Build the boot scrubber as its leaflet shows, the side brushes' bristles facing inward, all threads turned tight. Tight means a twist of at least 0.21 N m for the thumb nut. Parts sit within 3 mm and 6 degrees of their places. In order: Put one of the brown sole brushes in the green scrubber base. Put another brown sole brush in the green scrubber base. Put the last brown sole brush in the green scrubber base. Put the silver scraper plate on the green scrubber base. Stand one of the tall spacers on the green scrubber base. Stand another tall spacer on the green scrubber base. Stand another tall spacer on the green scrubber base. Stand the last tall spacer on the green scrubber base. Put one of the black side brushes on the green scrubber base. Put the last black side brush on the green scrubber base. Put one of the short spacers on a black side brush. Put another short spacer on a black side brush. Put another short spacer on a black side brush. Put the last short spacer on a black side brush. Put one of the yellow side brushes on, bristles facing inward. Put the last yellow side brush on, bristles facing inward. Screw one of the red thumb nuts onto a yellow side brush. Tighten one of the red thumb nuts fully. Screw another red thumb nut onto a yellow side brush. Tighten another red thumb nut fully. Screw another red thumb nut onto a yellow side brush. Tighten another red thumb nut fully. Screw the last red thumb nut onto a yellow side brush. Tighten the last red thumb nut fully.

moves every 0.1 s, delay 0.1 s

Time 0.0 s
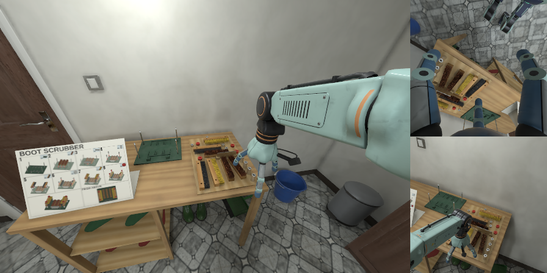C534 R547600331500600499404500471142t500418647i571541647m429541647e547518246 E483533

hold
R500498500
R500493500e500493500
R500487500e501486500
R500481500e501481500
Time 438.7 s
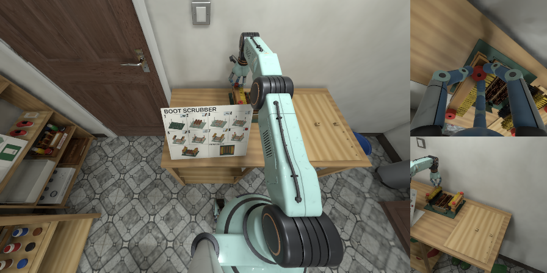C563 R551653417500600508600500506025t500479647i521506647m486514646e553583326 E500562

Rt500495500i504503500m496502500
Rt500488500i508507500m488503500
Rt500491500i506507500m488502501
Rt500495500m491500501
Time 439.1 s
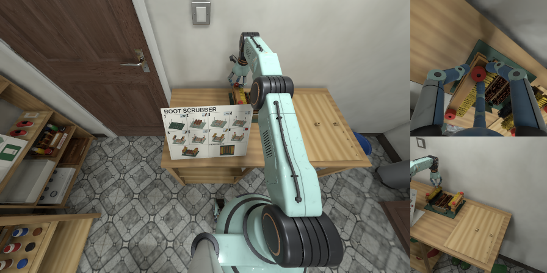C563 R551653417500600508600500506041t500470647i526511647m478517646e553583326 E500562

Ri501503500m496499500
hold
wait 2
R500487500
R501474499t500495500i504503499m495503500
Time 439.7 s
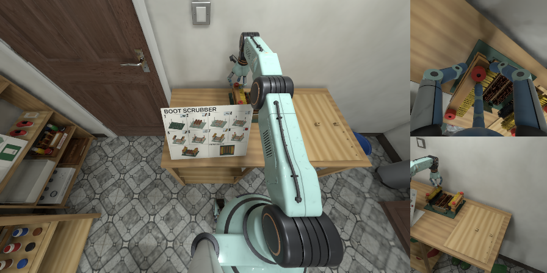C563 R551653417500600508600500506048t500468647i528515647m472516646e553583326 E500562

R510465494t500489500i509506499m491505500
R522463488498500500500
R532465483497500500500
R536471481496500500500
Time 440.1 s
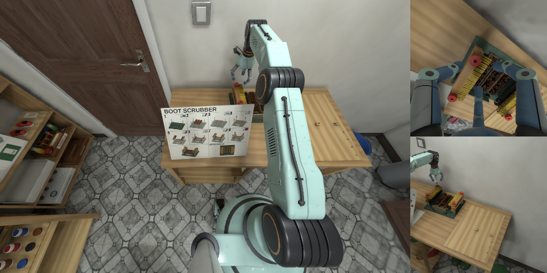C563 R556639415500600507600500506065t500459647i535520646m465520647e555573323 E500562

R538473480496500500500
R536475480496500499500
R528480485497500499500
R519487490497500500500
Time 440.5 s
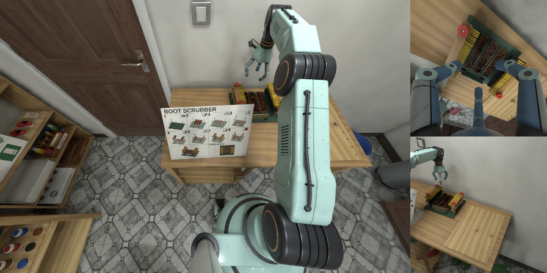C563 R572627406500600502600500506069t500457647i537521646m463521647e563561318 E500562

R510494495
hold
R500500500
hold
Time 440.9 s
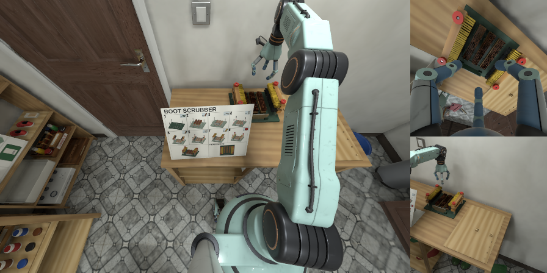C563 R577623403500600500600500506069t500457647i537521646m463521647e565559317 E500562

hold
hold
hold
hold
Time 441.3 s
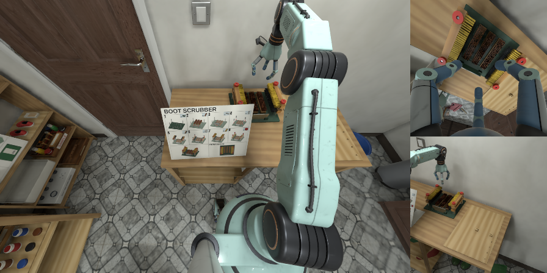C563 R577623403500600500600500506069t500457647i537521646m463521647e565559317 E500562

hold
hold
hold
